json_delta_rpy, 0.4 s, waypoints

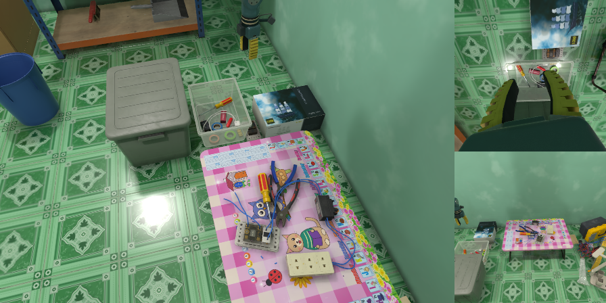R 51 280 341, 0 0 -100, 98 19 -1, 51. Base. Camera 1005 -41 1049, -57 13 -81, 25 97 -2

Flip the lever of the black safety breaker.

{"arm": {"position": {"x": 24.8, "y": 69.9, "z": 4.3}, "rotation": {"roll": 0.3, "pitch": -0.2, "yaw": -0.8}, "grip": 0.55}, "base": {"forward": 0.2, "left": 0.0, "turn_left": 0.0}}
